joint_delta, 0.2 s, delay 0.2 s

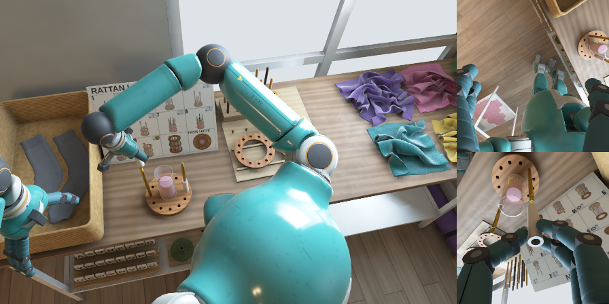R joints 123 30 -88 86 106 -98 69, 442 -9 304, 8 -31 -95, 98 17 3, 7, tips 0 -13 145, 12 12 146, -12 11 146. L joints 129 87 -70 107 -51 115 -15, 327 274 496, 0 -1 -100, 27 -96 1, 126, tips 0 75 145, 12 -74 147, -12 -74 147. Torso joints 470. Base. Camera -57 244 1162, 30 -42 -85, -78 -63 4

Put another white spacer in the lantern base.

R478531513536492540510493t500506498i500494498m500496498 B500500500
